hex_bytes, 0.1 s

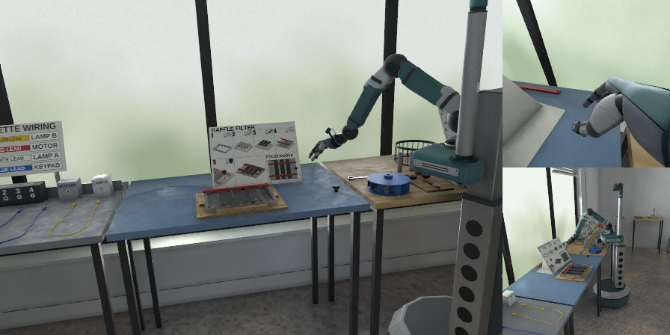R 278 497 1866, -69 72 -8, -11 0 99, 22, tips 15 21 125, 15 72 125, 6 44 74. Base. Camera 573, -2 27 96, 100 6 0

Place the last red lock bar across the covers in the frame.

8268FA85D7D7817822C43800800800800800800800800800800800800
